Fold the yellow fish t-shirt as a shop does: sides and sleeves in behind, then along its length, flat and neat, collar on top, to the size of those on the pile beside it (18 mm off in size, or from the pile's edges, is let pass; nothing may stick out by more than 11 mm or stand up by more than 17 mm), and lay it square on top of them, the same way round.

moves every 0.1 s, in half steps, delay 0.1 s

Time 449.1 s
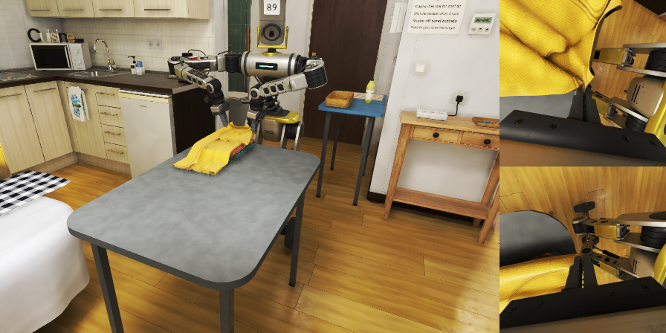C524 R473615645526595516538474589004e405544681 L509616626495595530542475587004e568541571

R505520509 L505518509502500499500
R504518507502500499500 L504514507504500498500
R503514505 L502512504
R501508502 L501508502
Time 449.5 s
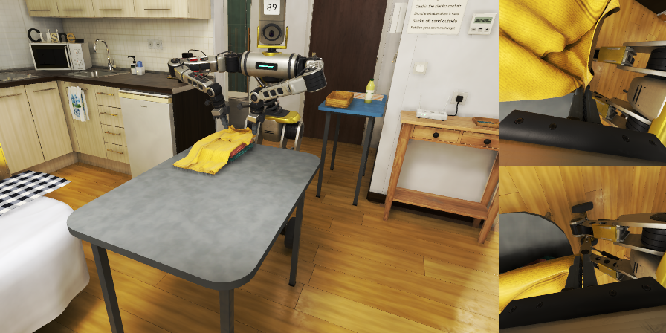C524 R474619647527595518537473589004e405546680 L510620627496595532542473587004e568543571

hold
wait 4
R499500498502500499500
R498500496 L498500496 B498500500
R496500493 L496500493 B496500500
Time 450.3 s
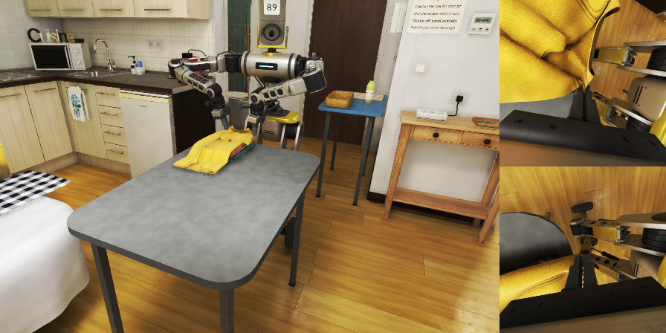C524 R474620647527594518537472588004e405546680 L510620627496595532542473587004e568543571

R495500491 L495500489 B494500500
R494500488 L495500485 B492500500
R493500481 L494500483 B491500500
R492500479e500490487 L493500481 B489500500
